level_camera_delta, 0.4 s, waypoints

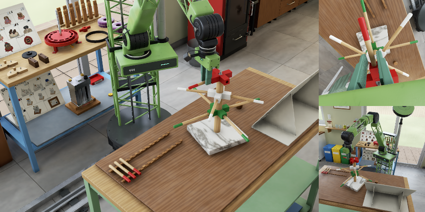R 157 833 1322, -1 100 0, -43 0 90, 23. Base. Camera 1972, -2 58 81, 100 4 0

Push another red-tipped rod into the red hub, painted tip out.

R500493500500500500498 B500500500
